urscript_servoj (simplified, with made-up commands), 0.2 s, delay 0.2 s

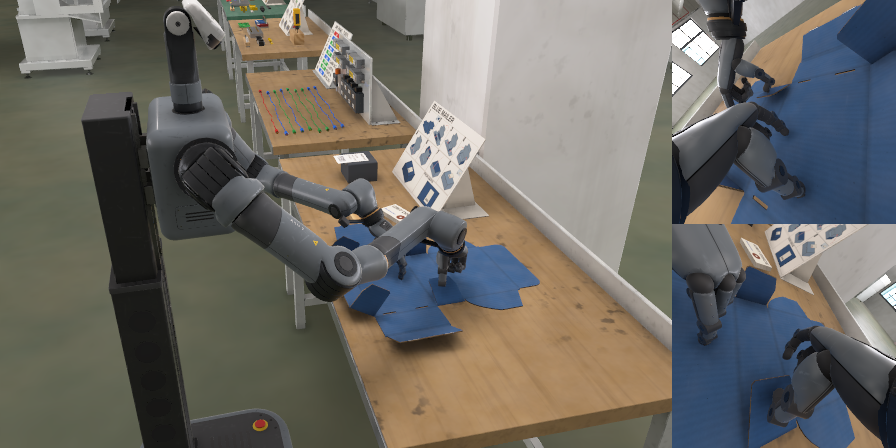R joints 40 28 -43 77 56 -55 -15, 646 -70 30, -2 -1 -100, 62 79 -2, 29, tips 18 15 108, 27 77 109, 6 44 75, -13 40 67. L joints 23 34 -50 105 30 -55 14, 525 29 18, 1 -2 -100, -71 70 -2, 50, tips 15 2 124, 27 -85 126, 6 -44 69, -13 -41 62. Torso joints 693. Base. Camera 43 -1319 907, 21 86 -46, 97 -25 -1
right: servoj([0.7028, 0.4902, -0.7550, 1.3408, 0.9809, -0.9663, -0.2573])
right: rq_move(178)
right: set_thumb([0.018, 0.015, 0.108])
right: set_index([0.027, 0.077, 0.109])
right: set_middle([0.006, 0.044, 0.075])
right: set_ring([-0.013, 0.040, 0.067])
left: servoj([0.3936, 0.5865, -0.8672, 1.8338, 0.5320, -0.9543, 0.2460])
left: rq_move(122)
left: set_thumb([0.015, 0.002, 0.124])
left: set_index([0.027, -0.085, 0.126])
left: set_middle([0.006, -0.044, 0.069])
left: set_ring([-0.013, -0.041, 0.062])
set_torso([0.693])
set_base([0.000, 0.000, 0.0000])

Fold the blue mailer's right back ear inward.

right: servoj([0.7026, 0.4298, -0.7841, 1.2554, 0.9181, -0.9062, -0.2114])
right: rq_move(175)
right: set_thumb([0.016, 0.014, 0.108])
right: set_index([0.027, 0.077, 0.110])
left: servoj([0.3842, 0.5802, -0.8737, 1.8037, 0.5246, -0.9241, 0.2380])
left: rq_move(162)
left: set_thumb([0.017, -0.008, 0.125])
left: set_index([0.027, -0.084, 0.126])
left: set_middle([0.006, -0.044, 0.066])
left: set_ring([-0.013, -0.041, 0.058])
set_base([0.000, 0.000, -0.0006])
